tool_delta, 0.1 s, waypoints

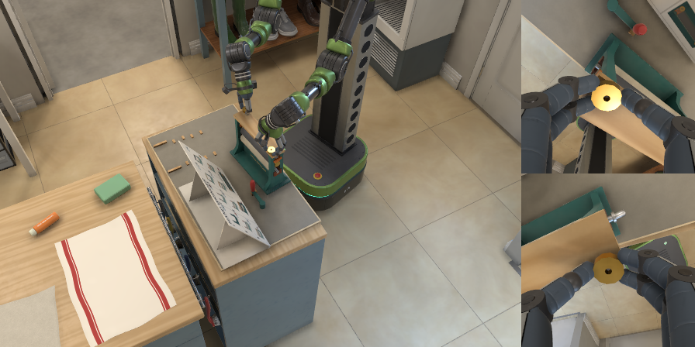R -87 1463 1466, 0 100 1, -29 -1 96, 20, tips 0 -20 145, 12 18 146, -12 17 146. L 8 1462 1253, 1 100 -1, -92 2 38, 20, tips 0 20 144, 12 -17 146, -12 -19 145. Base. Camera 2571, -2 79 62, 100 2 0

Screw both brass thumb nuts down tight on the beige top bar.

R500499498501500505503t500499500i500502500m500502500 L498500500498500506504t500502500i500498500m500498500 B500500500
